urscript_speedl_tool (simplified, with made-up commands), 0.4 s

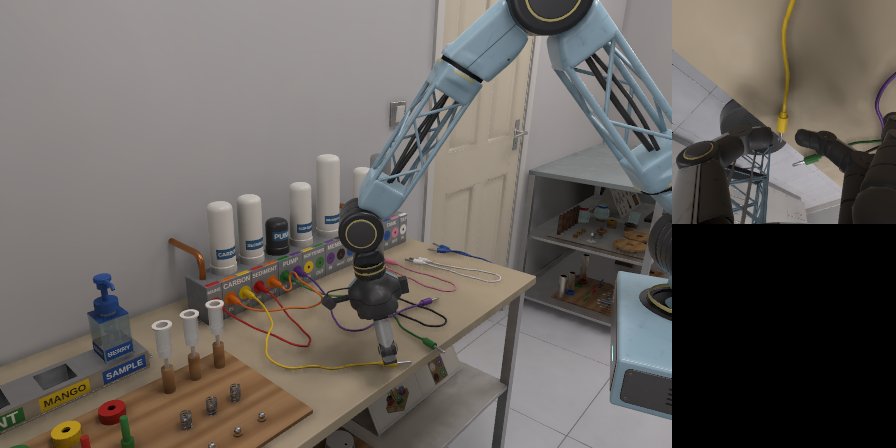R 102 574 894, 20 98 7, -8 -5 100, 26, tips 0 -26 158, 30 124 157, 0 24 160, -30 124 157. Base. Camera 1415, 0 33 95, 100 0 0

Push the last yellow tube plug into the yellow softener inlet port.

speedl(in_tool([0.011, -0.004, 0.074, 0.00, 0.00, 0.01]), a=5)
rq_move(218)
set_thumb([0.000, 0.008, 0.000])
set_index([0.000, 0.000, 0.000])
set_middle([0.000, -0.007, 0.000])
set_ring([0.000, 0.000, 0.000])
set_base([0.000, 0.000, 0.000])
